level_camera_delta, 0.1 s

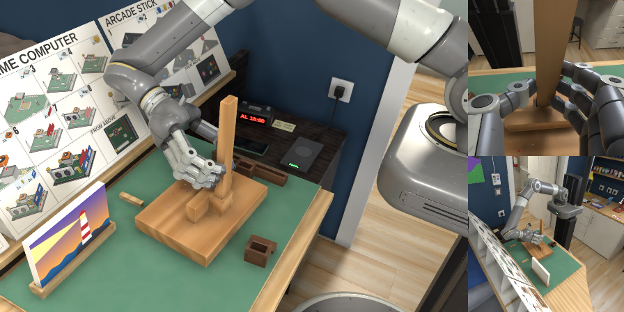R 13 558 680, 72 41 -56, -61 0 -79, 24, tips 0 -23 175, 30 22 178, 0 24 178, -30 19 177. Base. Camera 709, 5 61 79, 100 -8 0

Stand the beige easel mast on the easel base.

R501509500500500500485t500522491i500485495m500481493r500494498
